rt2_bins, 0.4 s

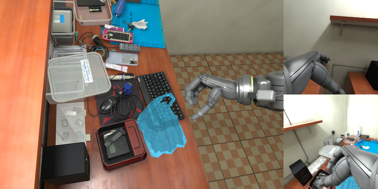R 346 -439 341, 69 26 -68, 35 -94 -1, 19, tips 15 -1 104, 17 29 90, 4 32 88, -9 30 85, -18 34 81. L 457 -36 256, 40 -63 -66, -90 -41 -16, 81, tips 13 10 103, 18 -89 104, 3 -89 105, -11 -90 102, -24 -88 86. Camera 548 -256 725, -22 -47 -85, -97 17 16

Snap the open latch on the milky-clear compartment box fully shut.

0 153 122 106 102 134 150 194 128 128 128 128 128 128 128 128 128 128 128 128 128 127 127 128 128 128 128 128 128 0 128 128 128 128 128 128 128 128 128 128 128 128 128 128 128
